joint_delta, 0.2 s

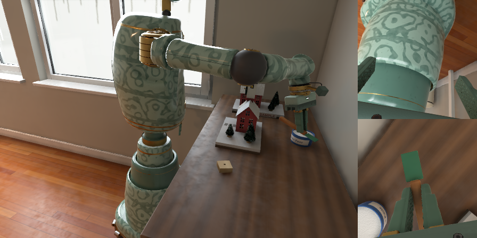R joints 94 36 -95 85 -142 105 70, 576 -255 966, 18 -24 -96, -79 -61 1, 13. L joints -42 18 14 93 -136 78 -149, 45 292 626, -1 -58 -82, 100 0 -1, 110. Torso joints 339. Base. Camera 203 -1008 1323, -7 91 -41, 100 9 1

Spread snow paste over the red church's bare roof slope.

R489452510471522467443488 B500500500
